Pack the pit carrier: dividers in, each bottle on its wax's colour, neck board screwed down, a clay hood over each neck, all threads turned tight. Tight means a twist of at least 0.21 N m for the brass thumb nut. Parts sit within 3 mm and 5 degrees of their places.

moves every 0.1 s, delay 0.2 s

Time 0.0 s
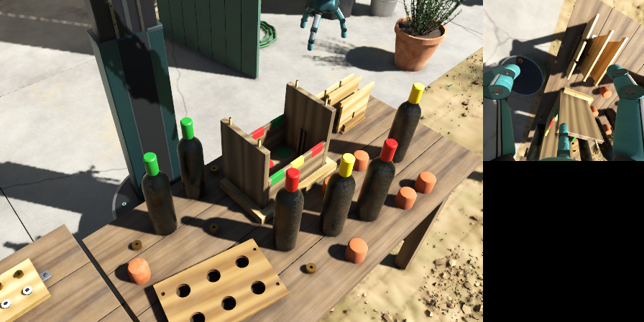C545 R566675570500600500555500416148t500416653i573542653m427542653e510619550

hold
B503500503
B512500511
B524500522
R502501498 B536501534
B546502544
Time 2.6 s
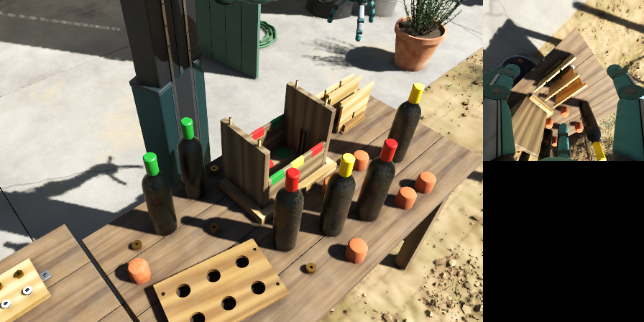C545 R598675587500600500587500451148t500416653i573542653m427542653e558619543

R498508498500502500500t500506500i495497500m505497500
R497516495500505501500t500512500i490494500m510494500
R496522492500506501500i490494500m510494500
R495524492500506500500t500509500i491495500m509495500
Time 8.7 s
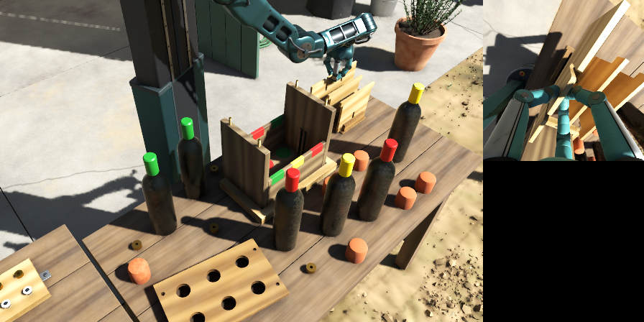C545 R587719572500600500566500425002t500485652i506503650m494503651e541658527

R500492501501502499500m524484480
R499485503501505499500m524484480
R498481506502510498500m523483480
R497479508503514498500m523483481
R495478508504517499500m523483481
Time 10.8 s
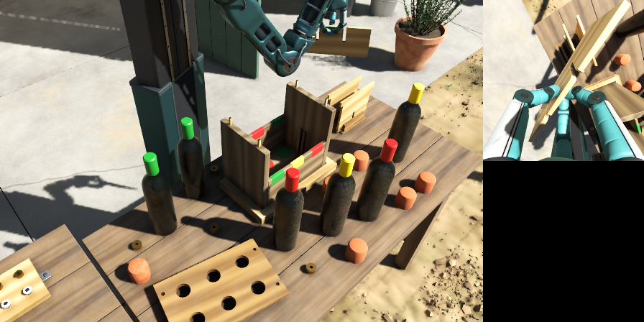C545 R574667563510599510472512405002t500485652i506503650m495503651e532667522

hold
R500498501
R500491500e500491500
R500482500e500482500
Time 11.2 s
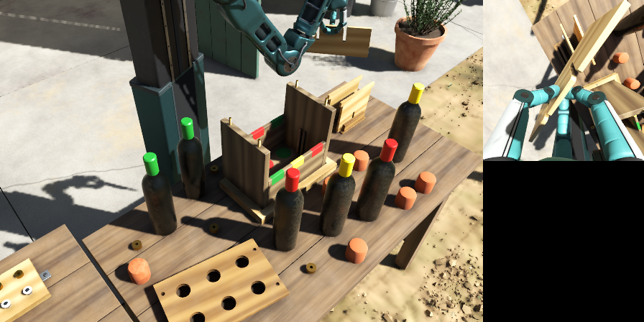C545 R574666563511599509471512405002t500485652i506503650m495503651e532667523

R500475500e501477500
R499474500e502476501
R499476500e501477501
R499482500e498480499
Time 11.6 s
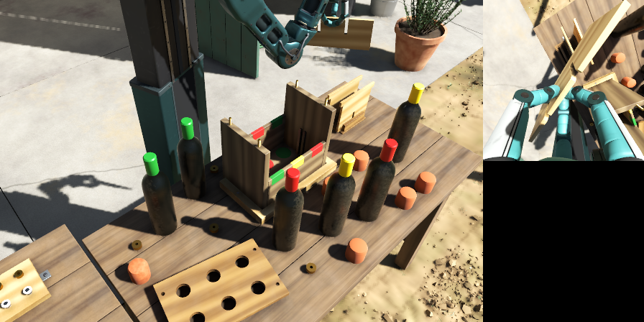C545 R574657563511599509471512405002t500485652i506503650m495503651e533658523

R500490499e496488498
R500497499
hold
hold
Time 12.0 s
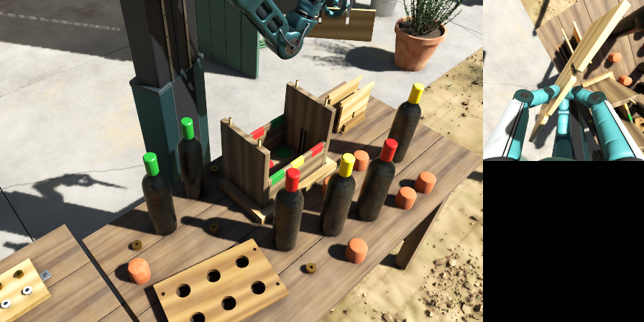C545 R574652563511599509472512405002t500485652i506503650m495503651e531652523

hold
hold
B500500496
B500500487
B500500474
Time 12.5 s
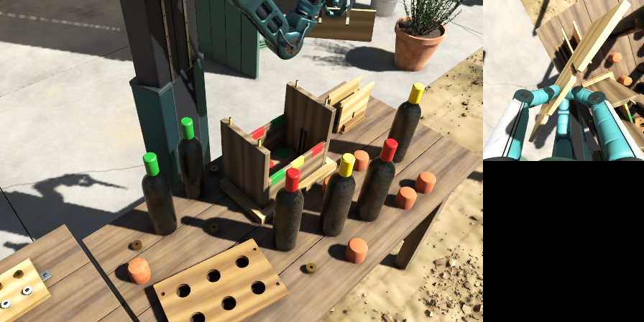C545 R574652563511599509471512405002t500485652i506503650m495503651e532653523

B500500462
B500500451
R500499498500501500500 B500500442
B501500434
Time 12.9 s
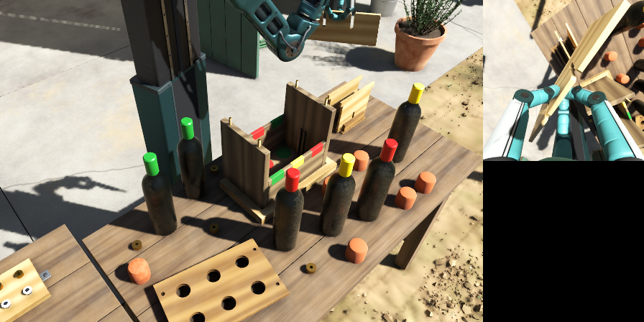C545 R578652554511599508464512408002t500485652i506503650m495503651e533652516

R500499499 B501500429
B501500424
B500500420
B500500420
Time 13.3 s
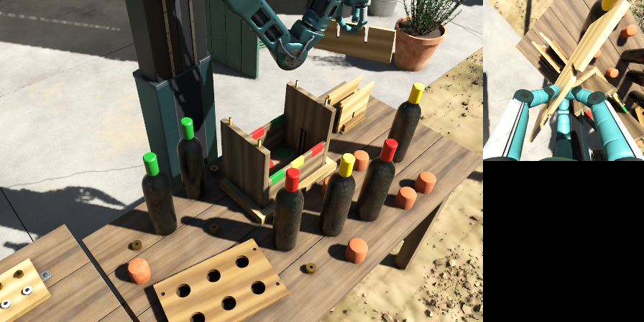C545 R585652532513599506446512417002t500485652i506503650m495503651e533652503

B501500421
B501500425
R500500500 B501500429
B501500436
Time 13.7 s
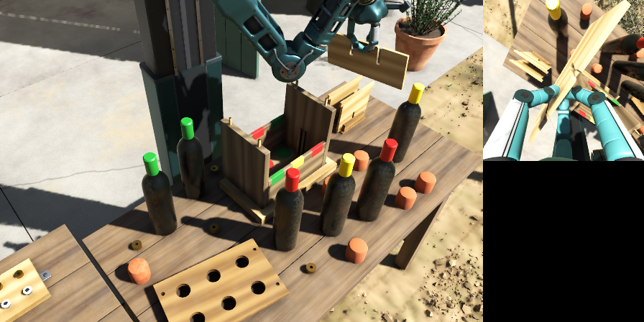C545 R587652505514599503428512432002t500485652i506503650m495503651e531652489

B501500445
B501500455
B501500466
R500499501 B501501478
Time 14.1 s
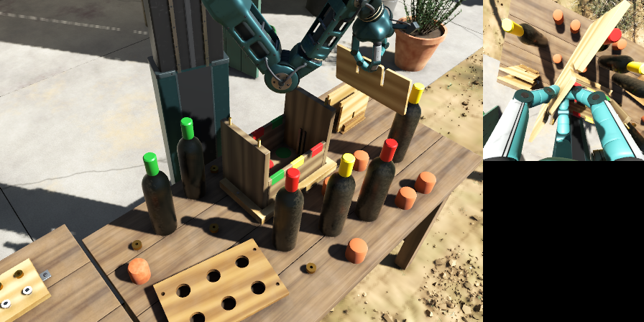C545 R585652483514599500417512446002t500485652i506503650m495503651e526652480

B500501489
R501500502 B497501494
B491501488
B483501478
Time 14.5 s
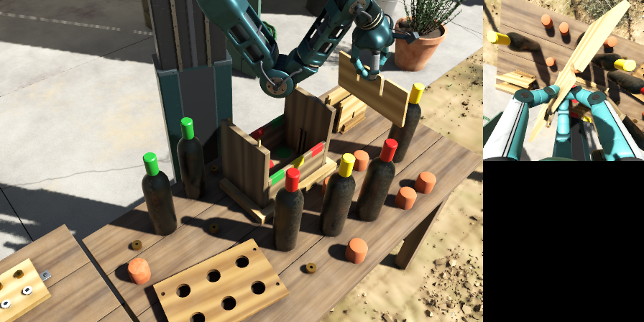C545 R583652477514599499414512451002t500485652i506503650m495503651e525652477

R498498501 B475501469
B468501462
B461502454
B455502445
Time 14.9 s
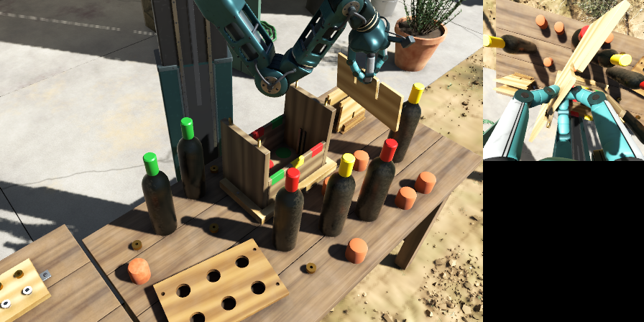C545 R578652474514599498410512459002t500485652i506503650m495503651e519652481

R500500501 B450502438
B447503432
B445503425
B443504422
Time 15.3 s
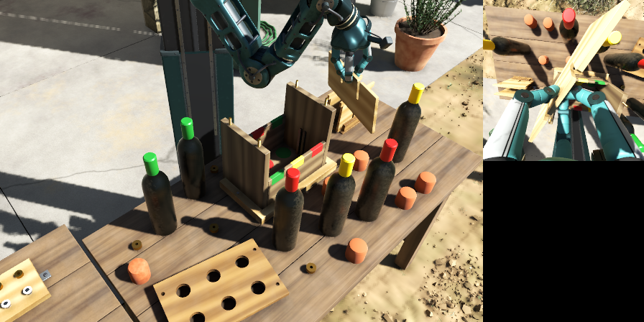C545 R566652476513599496404512476002t500485652i506503650m495503651e509652493

B442504421
B442504422
B444504425
B447504427
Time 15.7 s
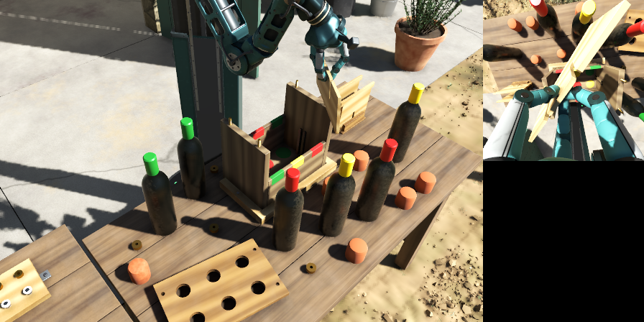C545 R551652478512599493401512499002t500485652i506503650m495503651e500653509

B451503432
B455503440
B461502448
B467502457
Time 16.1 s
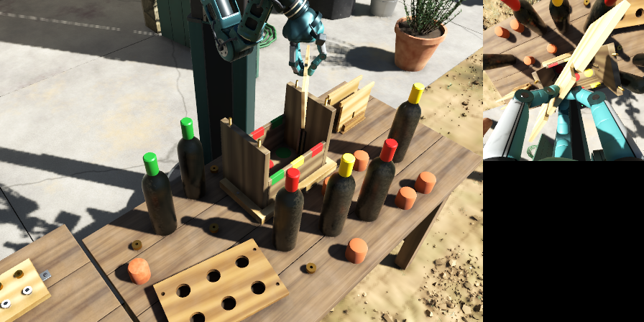C545 R539652484510599490403512520002t500485652i506503650m495503651e495653524

B474501467
R500500499 B482501477
B490500488
R500500498 B497500497
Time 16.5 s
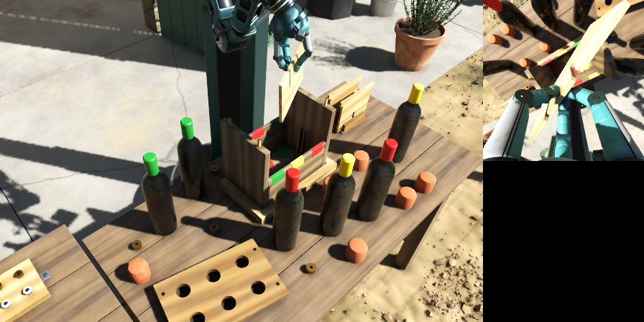C545 R532652489509599489406512533002t500485652i506503650m495503651e494653533

B500500510
B501500524
R500500500500499500500 B500500539
R502499502 B500500552
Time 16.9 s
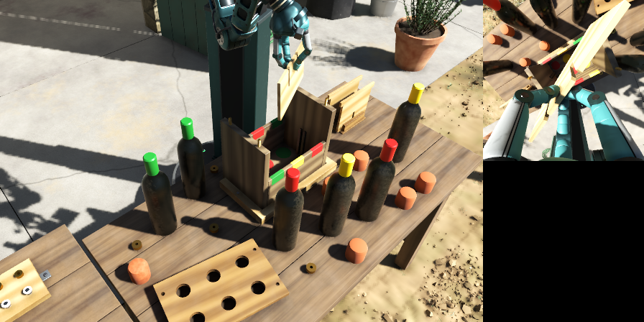C545 R534652490509599489406512532002t500485652i506503650m495503651e496652534

B500500563
B500500571
R500500500 B500500574
B500500574
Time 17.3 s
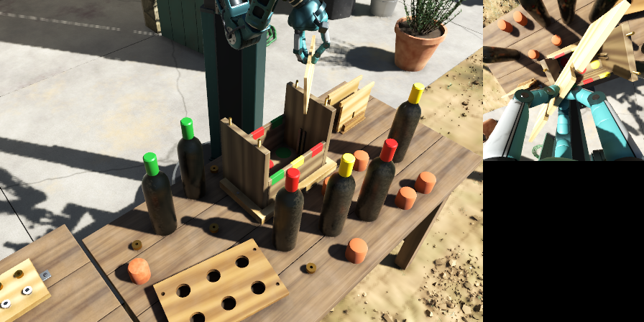C545 R551652500510599491402512515002t500485652i506503650m495503651e507652537

B499500569
B499500562
B499500551
B500500539
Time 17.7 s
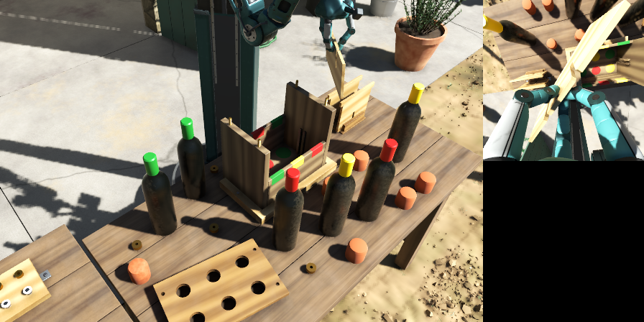C545 R569652517512599493401512494002t500485652i506503650m495503651e518652543

B500500523
R498500498
hold
R499499499m526484477
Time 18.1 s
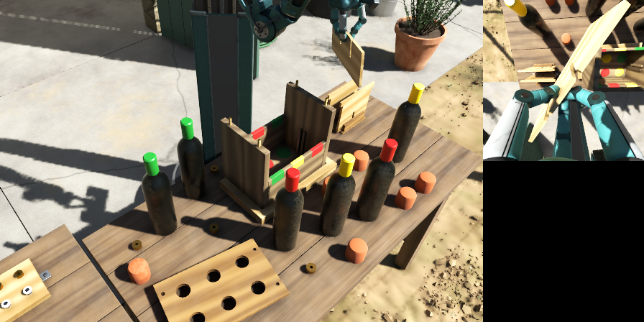C545 R576652526513599494402512484002t500485652i506503650m495503651e522652546

hold
hold
hold
R495501494500503500500
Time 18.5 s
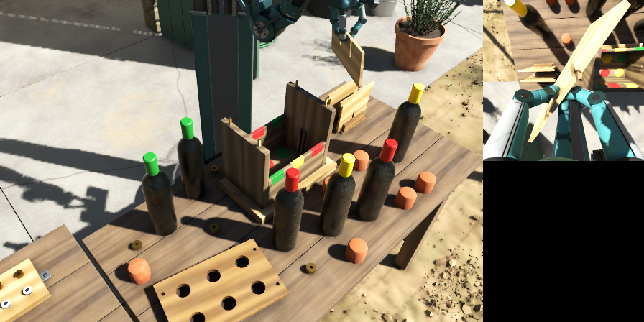C545 R576652525513599494402512485002t500485652i506503650m495503651e522652546

R489503487501507500500
R481505479501511500500
R475507474502514500500
R469510473502515498500
